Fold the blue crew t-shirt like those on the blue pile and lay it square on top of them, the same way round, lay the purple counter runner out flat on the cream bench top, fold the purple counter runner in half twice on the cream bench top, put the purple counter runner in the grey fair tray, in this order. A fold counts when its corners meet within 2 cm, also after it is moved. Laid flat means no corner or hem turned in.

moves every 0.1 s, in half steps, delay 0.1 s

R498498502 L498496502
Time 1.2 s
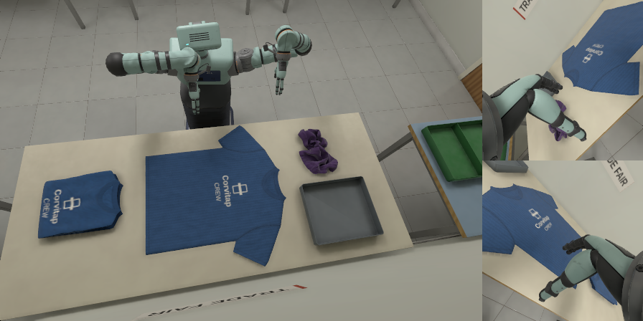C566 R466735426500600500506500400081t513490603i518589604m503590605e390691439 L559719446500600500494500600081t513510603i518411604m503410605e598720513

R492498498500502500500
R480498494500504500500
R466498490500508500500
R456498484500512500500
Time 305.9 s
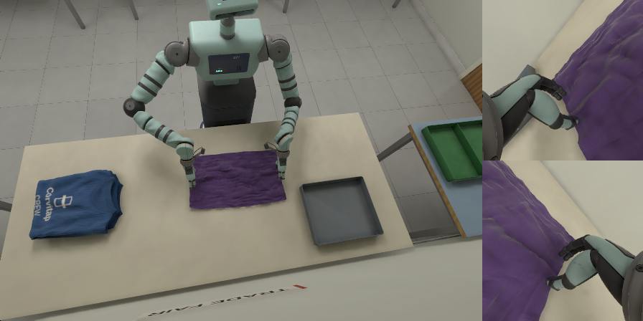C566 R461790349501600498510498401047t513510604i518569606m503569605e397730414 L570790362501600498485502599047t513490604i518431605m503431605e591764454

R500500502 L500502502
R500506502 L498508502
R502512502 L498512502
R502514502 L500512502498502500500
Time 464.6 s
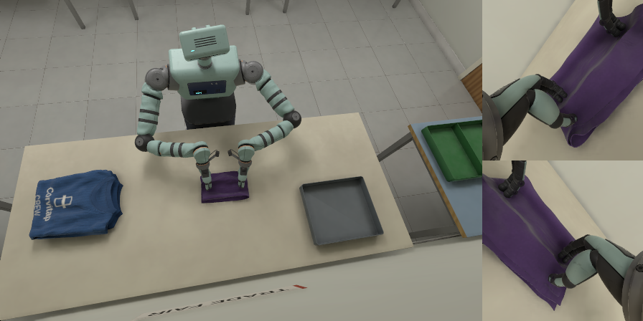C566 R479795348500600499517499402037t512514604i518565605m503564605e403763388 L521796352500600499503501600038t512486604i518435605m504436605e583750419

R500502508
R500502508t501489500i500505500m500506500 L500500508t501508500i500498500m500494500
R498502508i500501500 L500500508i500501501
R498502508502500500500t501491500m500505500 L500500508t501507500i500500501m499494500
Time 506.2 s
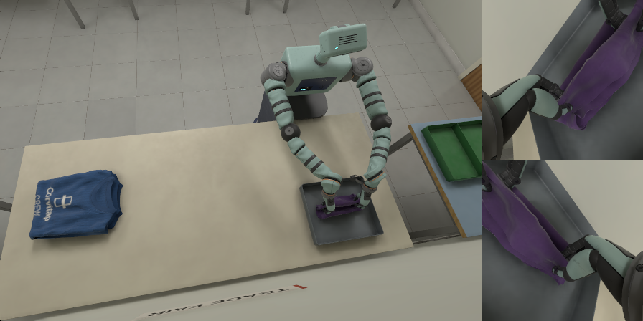C566 R626791318496599511525512404005t514531604i518548605m503549605e577742396 L667791325500599512495488599002t515466603i518450605m503452604e692742413

R496496516 L498500516
R496498518 L498498516498500500500
R496500516498500500500 L496500514
R496502516 L498500514498500500500
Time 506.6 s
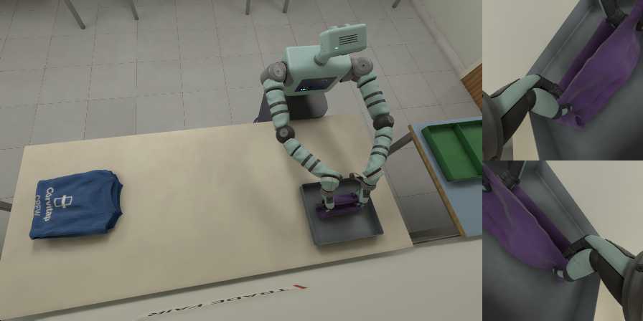C566 R625791321497600510525510404005t514531604i518548605m503548605e570746395 L667791328500599510495490599002t515466603i518451605m503452604e697743415

R496502514498500500500 L498500514
R496502514496500498500 L498502514496500500500
R496502514 L498504514
R496502512498500500500 L498506514498500500500
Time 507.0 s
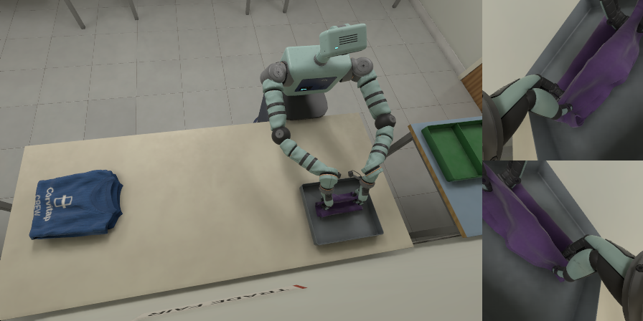C566 R625792324498600507525508404005t514531604i518548605m503548605e566749395 L667792330500600507495493600002t515466603i518451605m503452604e700744416

R498504512496500500500 L500506512498500500500
R498502512496500498500 L500508512496500500500
R496502510496500498500 L498508514496500500500
R496502510 L498508512
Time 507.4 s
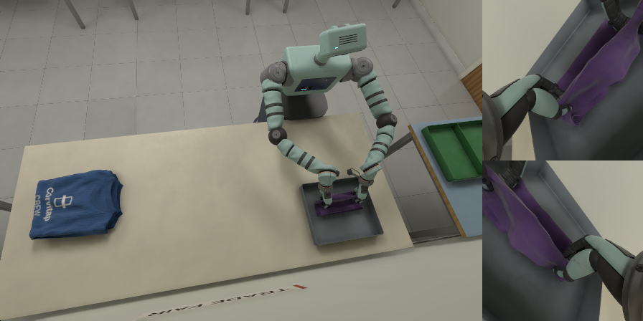C566 R624793325499600505525505403005t514531604i518548605m503548605e563751395 L666792332500600505495495600002t515466603i518451605m503452604e703745417

R498500508498500500500 L500504508498500500500
R498502506498500500500 L500504506
hold
hold
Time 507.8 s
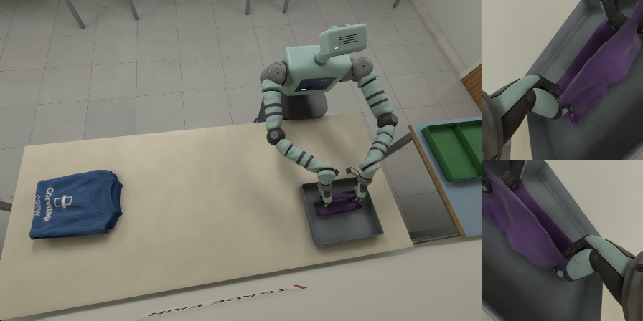C566 R624793326499600503526503403005t514531604i518548605m503549605e561752396 L666793333500600503495497600002t515466603i518451605m503451604e704746418

hold
R498500500
R498500498 L502502500
R498500496 L502502496
R500500494 L502502492
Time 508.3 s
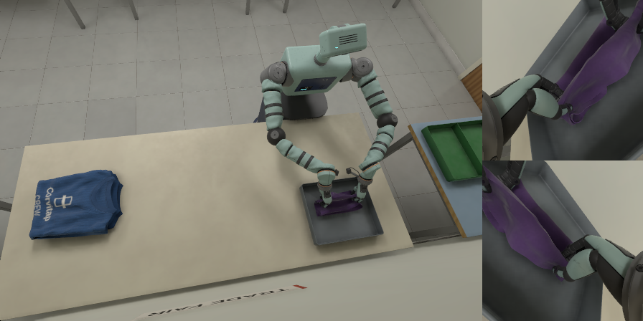C566 R624793326499600503525503403005t514531604i518548605m503548605e562752396 L666793332499600503495497600002t515466603i518451605m503452604e704746418

R500500492 L502502492
R500500490 L502502492
R500500490 L502502490
R498498492 L502500490
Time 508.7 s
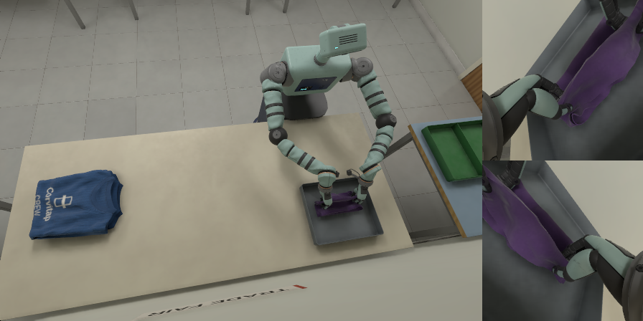C566 R625794323499600503526503403005t514531604i518548605m503549605e565751396 L667793330500600503495497600002t515466603i518451605m503452604e702746417

R498498492 L502500492
R500500492 L502500490
R500500490498500500500 L502500490498500498500
R500498490 L502500490t500482492
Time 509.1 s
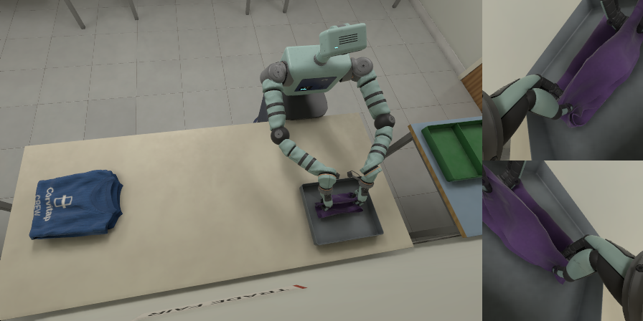C566 R625794321499600503526503403005t514531604i518548605m503549605e567750396 L667793328500600503495497600002t515466603i518451605m503452604e700746416

R500498492 L502500490498500500500
R500500492498502500500 L502500490
R500500492 L504500490498500500500
R500500492498500500500 L502502492
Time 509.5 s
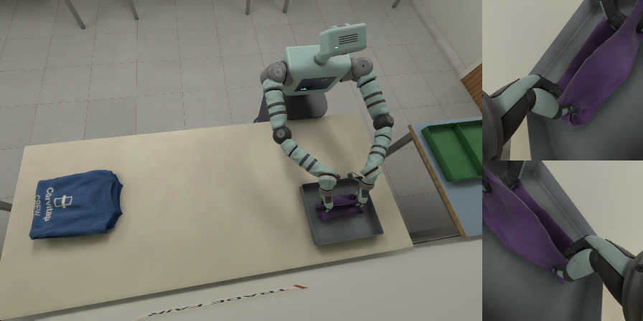C566 R625794319499600502525502403005t514531604i518548605m503549605e569749396 L667793325500600502495498600002t515466603i518451605m503452604e698746415

R500500494 L502502492
R500500496
L502500498
hold
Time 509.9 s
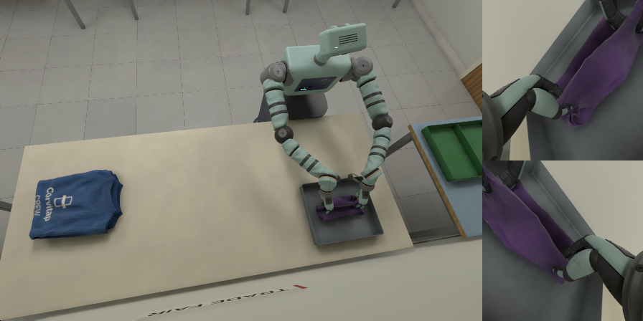C566 R626794318499600502525502403005t514531604i518548605m503549605e570748396 L667793324500600502495498600002t515466603i518451605m503452604e697745415

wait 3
R498496502 L502496500
R498490504 L502492502
R498484504 L500484504
R498478506502500500500 L500476506502500500500
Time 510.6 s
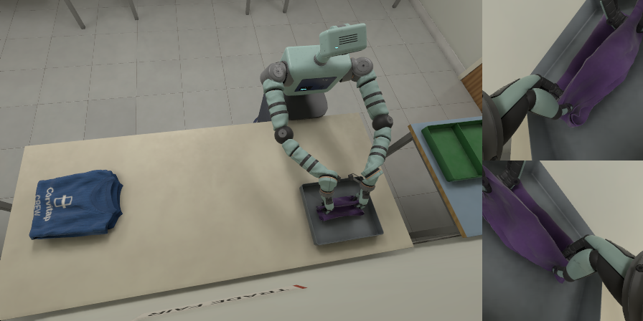C566 R626793318499600501525502403005t514531604i518548605m503549605e570748395 L667793324500600502495498600002t515466603i518451605m503452604e697745415

R498472512504500500500 L498474510504500500500
R496472516504500500500 L498474514504500500500
R496476516504500502500 L498474516504500500500
R496478516506500502500 L496476516506500500500
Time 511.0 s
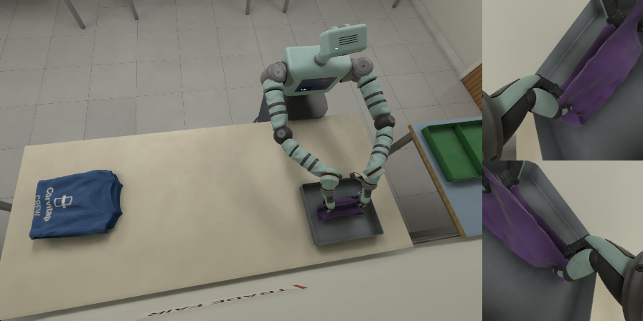C566 R625788319499600504525504403005t514531604i518548605m503549605e568746395 L667788326500600504495496600002t515466603i518451605m503452604e699743415

R498478516506500502500 L498478516506500500500e498484496
R496478516506500502500 L498480516506500500500
R496482514506500500500 L498482514506500500500
R498488512504500500500 L498488510
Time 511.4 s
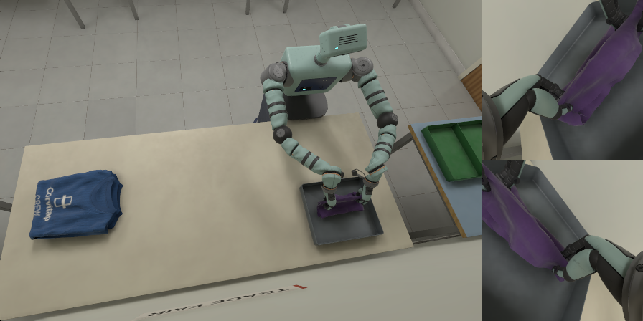C566 R625784322497600508525508404005t514531604i518548605m503549605e568745394 L667784328500600508495492600002t515466603i518451605m503452604e700740415

L498492506
hold
hold
R498494504 L500496504
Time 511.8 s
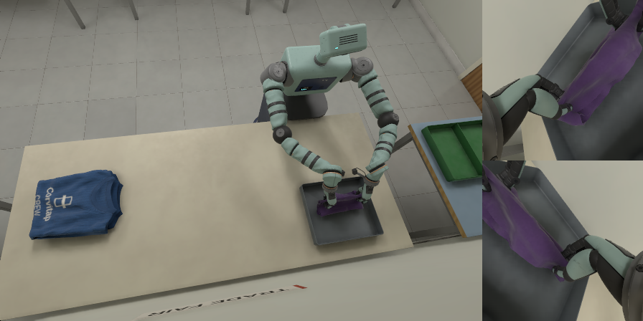C566 R625783323497599510525510404005t514531604i518548605m503548605e567744394 L667783329500600510495490599002t515466603i518451605m503452604e700739415

L500494504
R498494504e498504490 Le500508492
R498494504e492516484 L498494504e506518488
Re492526480 Le510524486
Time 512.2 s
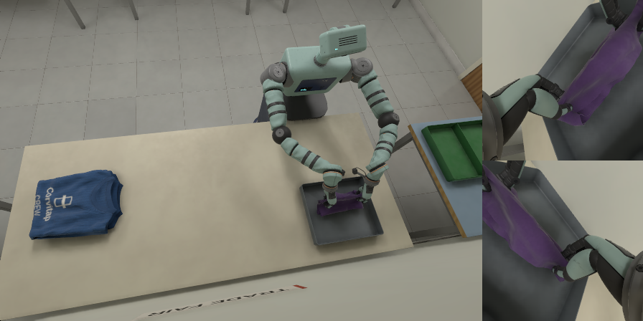C566 R625783323497599510525510404005t514531604i518548605m503548605e567745394 L667783330500600510495490599002t515466603i518451605m503452604e701740415

Re494526480 Le512522486
Re494530480 Le512526484
R500492506e496530480 L500492504e510528484
R498496504e498528480 L500494504e506526484
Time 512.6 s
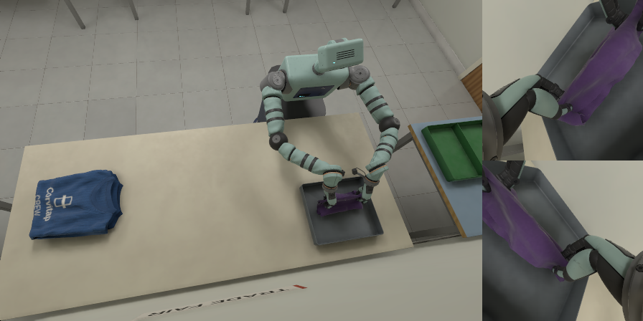C566 R625783323497599510525510404005t514531604i518548605m503548605e563753388 L667783330500600510495490599002t515466603i518451605m503452604e706747411

Re502524484 L500496502e504520486
R498498502e504518488 L498498502e500516488
Re504510494 Le496512492
hold
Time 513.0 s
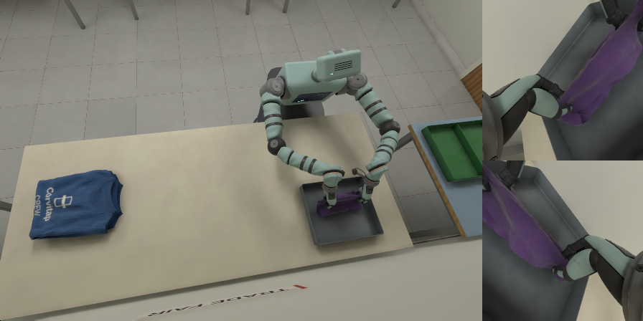C566 R625783323497600510525510404005t514531604i518548605m503548605e562757385 L667783329500600510495490599002t515466603i518451605m503452604e707750410

hold
hold
R500500504
hold
